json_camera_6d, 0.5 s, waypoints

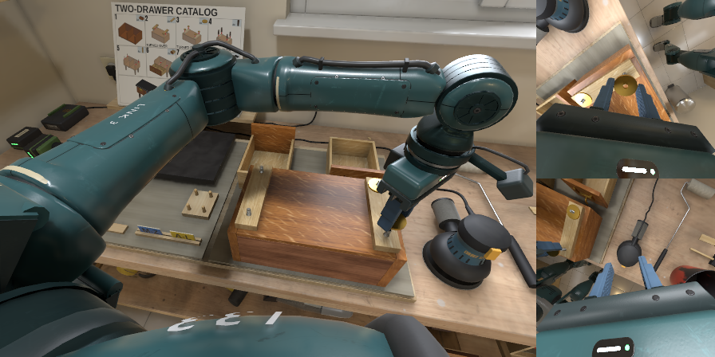R 424 -30 356, -14 49 86, 90 -31 31, 44. L 206 60 404, -1 71 71, -83 39 -40, 39. Base. Head 26 45. Camera 542, 0 -71 -71
{"right": {"position": [0.424, -0.030, 0.356], "rotation": [-0.419, -0.817, 0.396, 0.898, -0.308, 0.314], "gripper": 0.044}, "left": {"position": [0.206, 0.060, 0.404], "rotation": [0.559, 0.588, -0.584, -0.829, 0.392, -0.399], "gripper": 0.039}, "base": [0.000, 0.000, 0.000], "head": [0.455, 0.787]}

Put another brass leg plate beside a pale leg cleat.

{"right": {"position": [0.424, -0.030, 0.355], "rotation": [-0.420, -0.818, 0.394, 0.898, -0.310, 0.314], "gripper": 0.044}, "left": {"position": [0.209, 0.073, 0.417], "rotation": [0.559, 0.587, -0.585, -0.829, 0.394, -0.397], "gripper": 0.000}, "base": [0.000, 0.000, 0.000], "head": [0.455, 0.787]}
